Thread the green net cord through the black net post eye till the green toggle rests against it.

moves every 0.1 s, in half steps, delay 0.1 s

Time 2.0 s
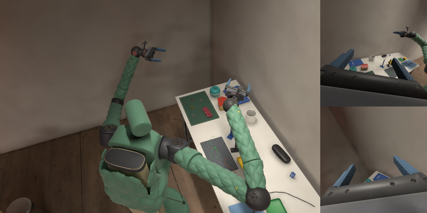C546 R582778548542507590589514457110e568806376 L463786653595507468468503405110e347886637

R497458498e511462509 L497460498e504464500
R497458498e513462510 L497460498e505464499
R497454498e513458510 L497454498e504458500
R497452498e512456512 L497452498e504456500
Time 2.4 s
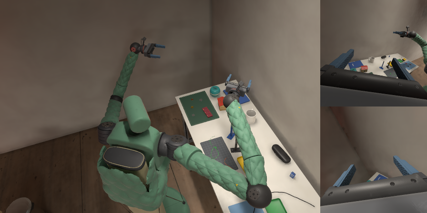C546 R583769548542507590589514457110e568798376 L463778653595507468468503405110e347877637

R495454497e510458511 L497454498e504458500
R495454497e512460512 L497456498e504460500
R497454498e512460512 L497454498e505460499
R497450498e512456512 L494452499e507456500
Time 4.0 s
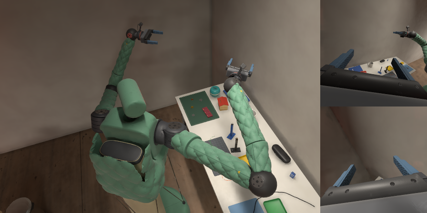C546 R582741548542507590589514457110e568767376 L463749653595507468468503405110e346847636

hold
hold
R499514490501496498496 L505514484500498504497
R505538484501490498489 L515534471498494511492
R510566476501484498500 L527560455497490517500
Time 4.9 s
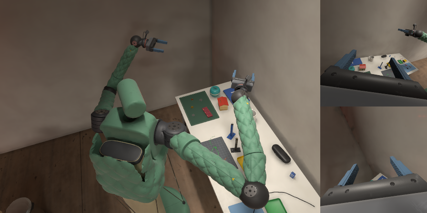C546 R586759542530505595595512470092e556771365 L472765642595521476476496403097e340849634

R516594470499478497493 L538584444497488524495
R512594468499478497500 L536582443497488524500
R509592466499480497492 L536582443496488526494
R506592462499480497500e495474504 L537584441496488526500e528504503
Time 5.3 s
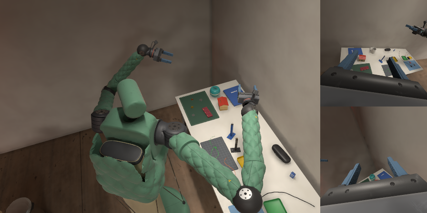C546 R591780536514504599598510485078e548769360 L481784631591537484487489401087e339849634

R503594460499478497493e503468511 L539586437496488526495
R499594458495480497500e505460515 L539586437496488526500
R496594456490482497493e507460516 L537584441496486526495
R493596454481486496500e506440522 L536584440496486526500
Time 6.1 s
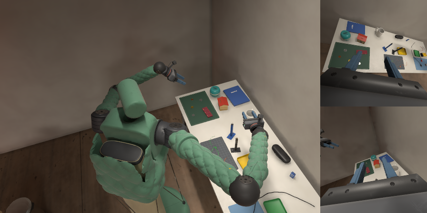C546 R591821518493521598600505506048e545751363 L499820607574567495510482402066e355851635

R475594441467492497493 L538582439497488524494
R473594440468492495500e523440548 L537582438497488524500
R471596439468494495492e529444552 L535584437496486526495
R470592440469494498500e534456553 L533582440496488526500
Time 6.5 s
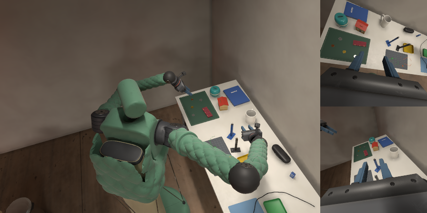C546 R586842506489543590599504510033e545737371 L508839594561579499522483404055e370854634

R470590440469492498497e538464553 L535584437496488526495
R474574450474494496500e537476547 L535582437496488526500
R482550464480496498500e531484537 L535580437497486524495
R489526479e525492524 L535580437497486524500
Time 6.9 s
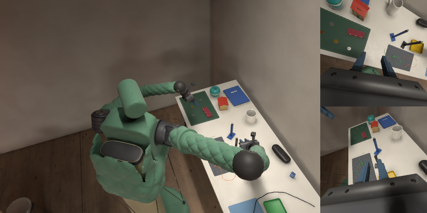C546 R581860494486560579599504514022e550730379 L516857582545589502534485407045e386857630

R493506491496498500500e519498516 L535582437496488526494
L534578439496488526500
L534578439497488524495
L535578437496488523500e579506461
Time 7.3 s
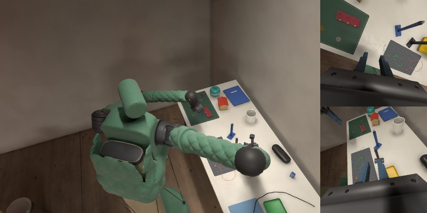C546 R580864492486564576599504515022e552728382 L524875569527596503545490411034e403862622

L535580437496488523495e579488468
L531572444497488524500e576488466
L526574448497488524500e574480469
L522580455497490517500e558492469
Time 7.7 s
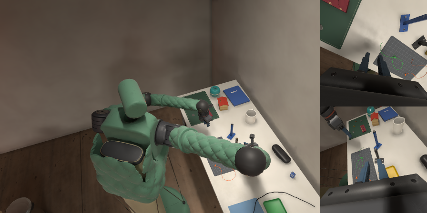C546 R580864492486564575599504515022e552728382 L532892557510600502554496416024e418862615

L519584465498494511500
L511572478
L502550492500500500497
L496526500500500500497
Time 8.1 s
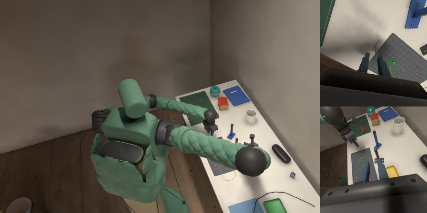C546 R580864492486564575599505515022e551728382 L537909549500600500558500419024e426863609

L497506501498500499497
hold
hold
hold
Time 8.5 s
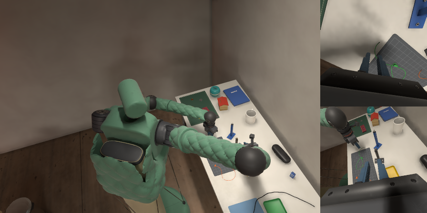C546 R580864492486564575599504515022e551728382 L537913549500600500558500419021e425865609

R497498498
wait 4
L497496498
R495494497 L495494497
hold
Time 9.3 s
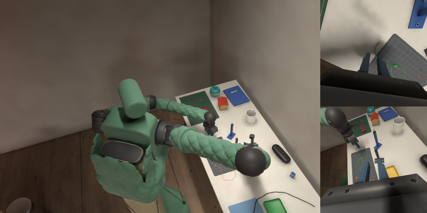C546 R580864492486564575599504515022e551728382 L537912549500600500558499419021e425865609

hold
hold
hold
L507512504500506500497
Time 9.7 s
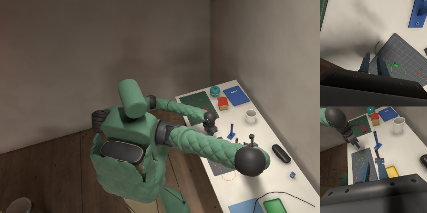C546 R580864492486564575599504515022e551728382 L536912549500600500558500419021e425865609

L515526509500514500493
L521534512502520501500
L519532511501520498500
L510524506501512498500
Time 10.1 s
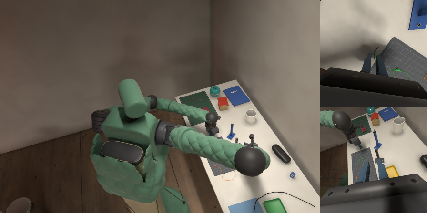C546 R580864492486564575599504515022e551728382 L540918551500600500549500413014e427864608

R496496500 L502514501
L497508498
L497504498
L496502500
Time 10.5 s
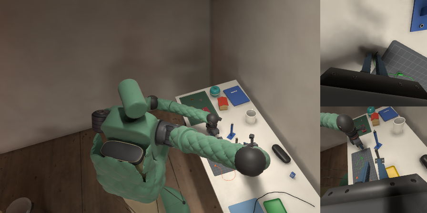C546 R580863492486564575599504515022e551728382 L541921552500600500546500411014e427865608

hold
hold
L492502498500488500500
L488502497500478500500
L484502495500472500500
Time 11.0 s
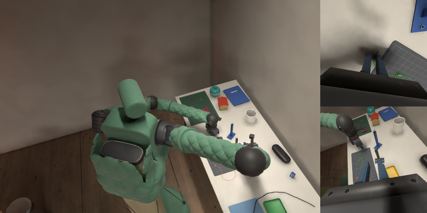C546 R580864492486564575599504515022e551728382 L541921552501600500551500414014e427865608

L485502494500472500500
L488502493499482502500
L491502495499492502497
L495502497499498502496
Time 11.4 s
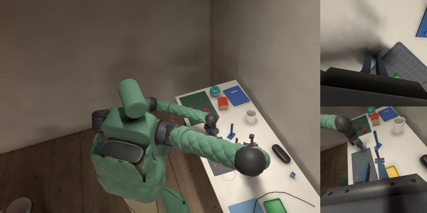C546 R580863492486564575599504515022e551728382 L539921551501600500563500423014e425868607

hold
hold
L496502500500500500497
hold
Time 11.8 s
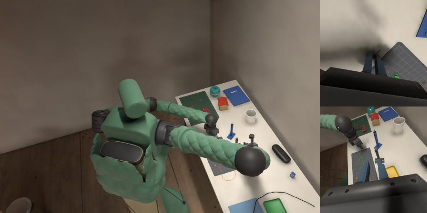C546 R580864492486564575599504515022e551728382 L539921551500600500564500423004e425868607

L496502500500500500497
hold
hold
hold
L497488501
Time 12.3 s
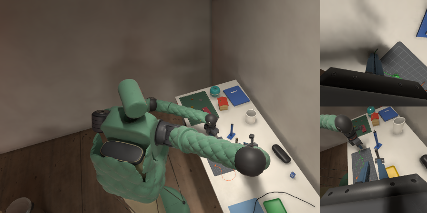C546 R580864492486564575599504515022e551728382 L539921551500600500564500423000e425868607

L498468499
L511436493
L522422487
L518442490
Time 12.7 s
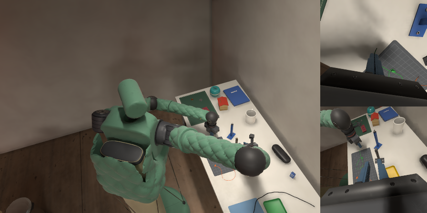C546 R580863492486564575599504515022e551728382 L540913550500600500564500423000e426866607

L505474496
hold
hold
hold
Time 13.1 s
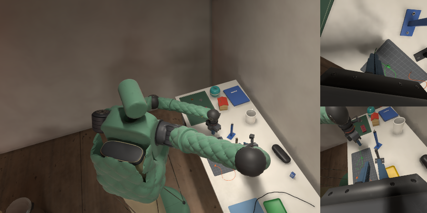C546 R580863492486564575599504515022e551728382 L542908550500600500564500423000e430863607

R497504505 L502496497502508497500
R497512512 L508492495503516495500
R498520520 L513486494504524493500
R495526527 L518484492506530490500e517482499
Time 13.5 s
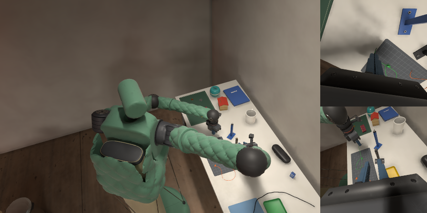C546 R580865494486564575599504515022e553729382 L543907549503600501558500418000e430861608

R496530530 L520482493507534488500e516482500
R494530529 L518482492505536487500
R495526527 L518480492505536487500
R494524526 L520480491507536488500
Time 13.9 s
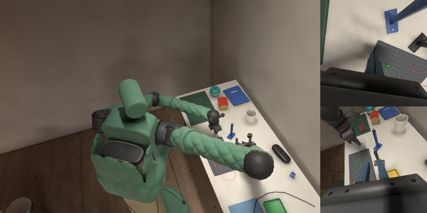C546 R579872500485564575599505515022e560737383 L548904548511599504536500407000e432857609

R495524525 L520480491507534488500
R496524523 L520482491507534488500
R495524520 L520480491505536487500
R494520518 L520482491505536487500
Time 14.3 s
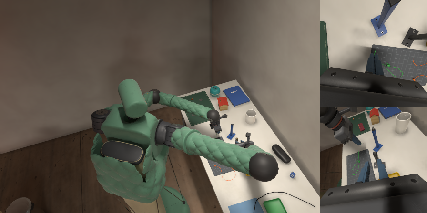C546 R579878505485564576599505515022e566745384 L553901546521598505511503401000e434852611

R495516513 L518482492507534488500
R495510509 L520482491507534488500
L518480490505534487500
L518480490505534487500
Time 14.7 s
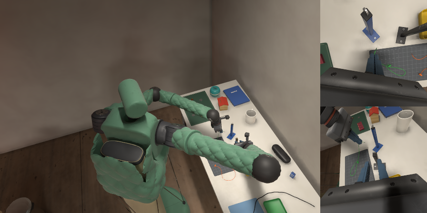C546 R578882508486564575599505515022e570750385 L557898545530595503486508401000e435847613

L520480491507536488500
L521480489507536488500
L518482490506534490500
L518482490504534489500
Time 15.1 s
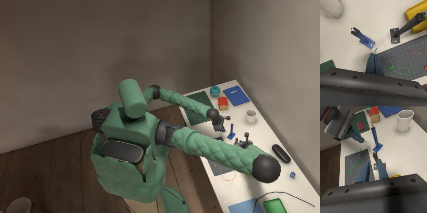C546 R578882508486564575599504515022e570751385 L562894543539592499462515409000e436843614

L518482490505534487500
L518482490507534488500
L519480488507536488500
L517480487505536487500
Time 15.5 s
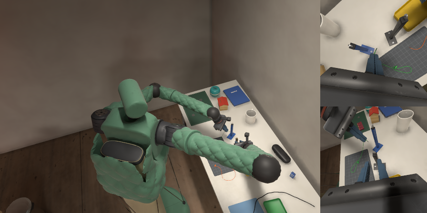C546 R578882508486564575599504515022e570751385 L566891541545589493442523422000e436839615

L516480489505534487500
L516482489507534488500
L516482489507536488500
L516482489506536490500
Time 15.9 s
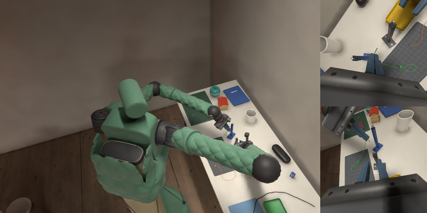C546 R578882508486564575599504515022e570751385 L571888539550586485427532440000e437836616

L516480489505534487500
L514480488505534487500
L513484487507536488500
L511484486507536488500
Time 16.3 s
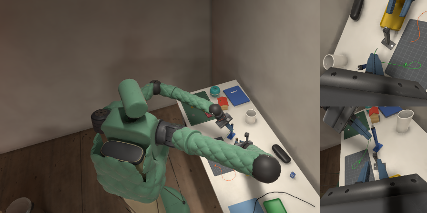C546 R578882508486564575599504515022e570751385 L574885537552582476417541461000e438833617

L509486485507536488500
L508488486504532489500
L511490474504524493500
L511490462503514495500
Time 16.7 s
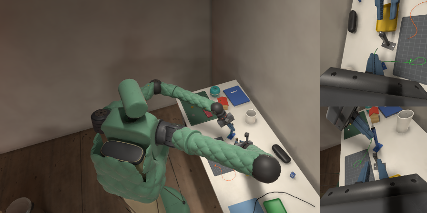C546 R578882508486564575599504515022e570751385 L577883534551579467414549484000e439831616

L507494460
L499502469
L497502482
hold
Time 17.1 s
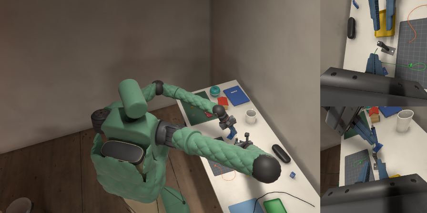C546 R578882508486564575599504515022e570751385 L579883527551579466414550489000e443831613

L496496500
hold
hold
hold
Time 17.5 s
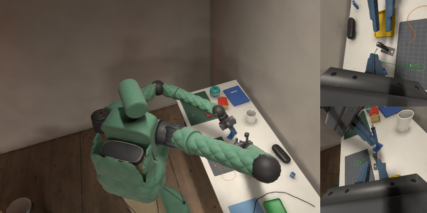C546 R578882508486564575599504515022e570751385 L579883527551579466414550488000e443831613

hold
hold
L501498494
L504500489
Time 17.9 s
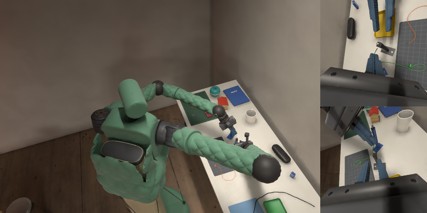C546 R578882508486564575599504515022e570751385 L579883526551579466414550488000e443831613

L503500488
hold
hold
hold
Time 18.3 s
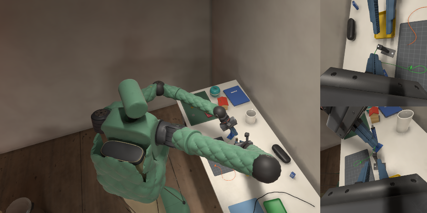C546 R578882508486564575599504515022e570751385 L580883525551579466414550488000e445832612

hold
hold
hold
L498498496
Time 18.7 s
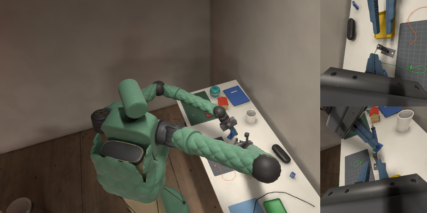C546 R578882508486564575599504515022e570751385 L580883525551579466414550488000e445832612

hold
L497498493
L496498491
L495498488
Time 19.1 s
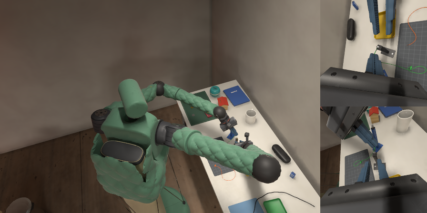C546 R578882508486564575599504515022e570751385 L580883524551579466414550488000e445832611

L495496488502502501500
L495496488511502509500
L494496490519500516500
L494498487513500513500
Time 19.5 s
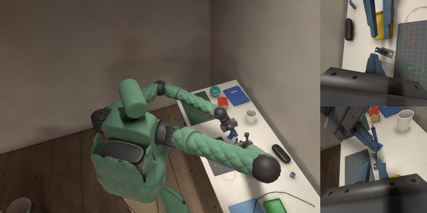C546 R578881508486564575599504515022e570751385 L579883522547583469412547491000e447830610

L494500487506500506500
L494498494
hold
hold
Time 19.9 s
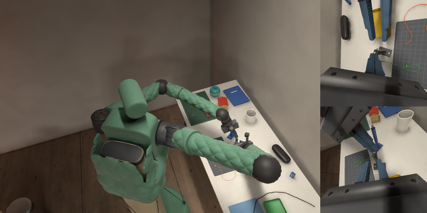C546 R578882508486564575599504515022e570751385 L579884520544586473410544493000e451825608

hold
hold
hold
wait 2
R496500507
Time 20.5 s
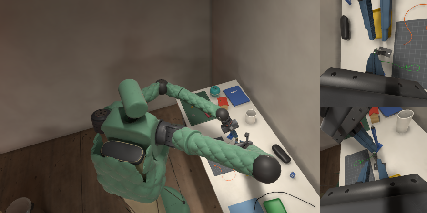C546 R578882508486564575599504515022e570751385 L579884520544586473410544493000e451825608

R496504514
R496508519
R497508517
R497506517
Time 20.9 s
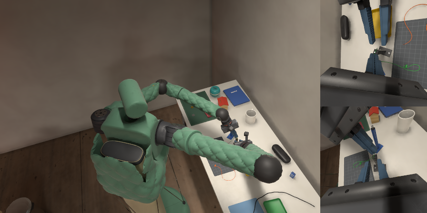C546 R578883511486564575599504515022e572753386 L579884521544586473410544493000e451825608

R496504514
R495502509 L497496498
R496500502
hold
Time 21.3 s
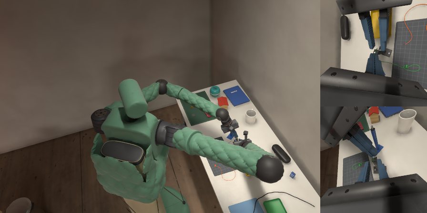C546 R578885514486564575599504515022e574756387 L579884520544586473410544493000e451825608

R498496499500500500478
hold
hold
R497498498
hold
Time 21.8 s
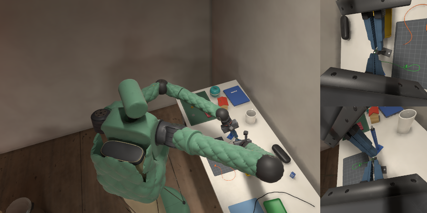C546 R578885514486564575599505515000e574756388 L579884520544586473410544493000e451825608

hold
hold
L496496500500500500512
hold
hold
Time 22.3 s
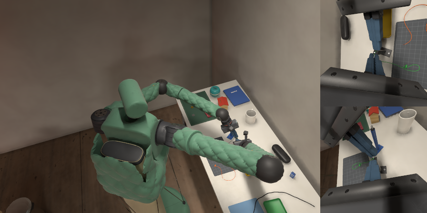C546 R578885514486564575599505515000e574756387 L579884520544586473410544493011e451825608

L498498499
L498498499500500500503
L497496501
L496492502500500500505
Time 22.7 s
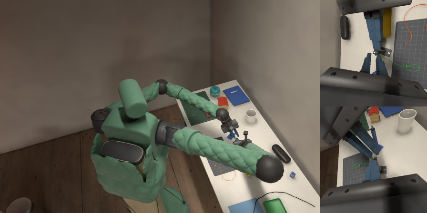C546 R578885514486564575599505515000e574756387 L579884521544586473410543493015e451825608

L492486509
R497496498 L487478513501500498510
R496492491 L482464515
R494490478 L477448515500500500510
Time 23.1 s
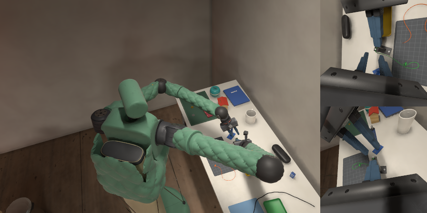C546 R578885514485564575599505515000e574756387 L577881523544586473410544493030e450824610

R495486462 L473432507
R495484446e477470488 L469420501500500500510
R494486431499500497500e470464487 L467418492
R494490420498498496500e465464484 L470416492500500500505
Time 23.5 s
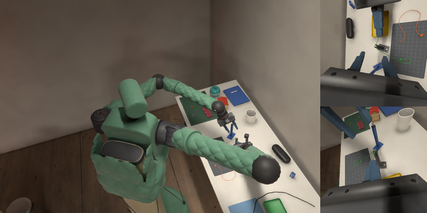C546 R578882505486564575599504515000e569751384 L572867524544586473410544493050e447817614

R493494410e462466482 L474428494
R493496405497498498500 L480448495
R493498405498498496500 L488472497
R492498407498498496500 L494488499
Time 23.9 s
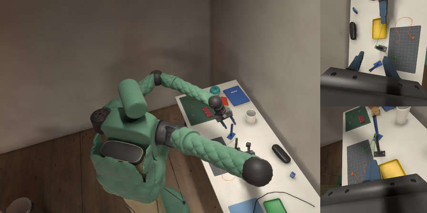C546 R577881486486566574599502516000e558742378 L568854523544586473410544493055e445810617

R492500404497498498500
R492504407497498498500
R492510412497496498500e482488494
R493514414e489494496
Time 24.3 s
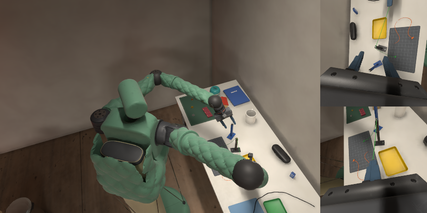C546 R576882467487567573599501517000e548737373 L567853523544586473410544493055e444809617

R493520410498498499500e489504491
R494528408e490516482
R493536410e497524482
R491542413e503532483 L497496498
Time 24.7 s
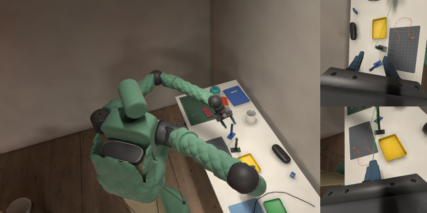C546 R576888448486568572598500518000e542736369 L567853523544586473410544493055e445809617

R492546416e504536481
R494546420e507538483
R494542427498500499500e510536487
R493538433e509536489
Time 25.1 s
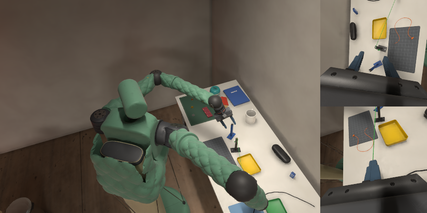C546 R575898431486568572598500518000e540743364 L567853523544586473410544493055e444809617

R494528448e510530492
R495518465e513522498
R495512476
R496508484
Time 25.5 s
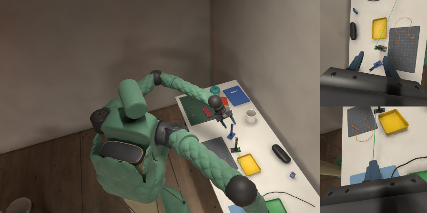C546 R574904421487568572598500518000e540747362 L567853523544586473410544493055e444809617

R498502492
hold
hold
hold
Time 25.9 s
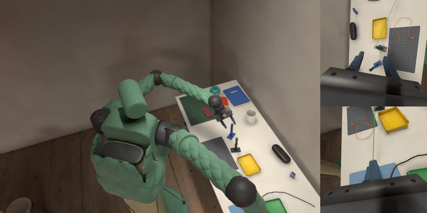C546 R574905420487568572598500518000e540749362 L567853523544586473410544493055e444809617

R497502510
R498508522
R500518539
R502522548
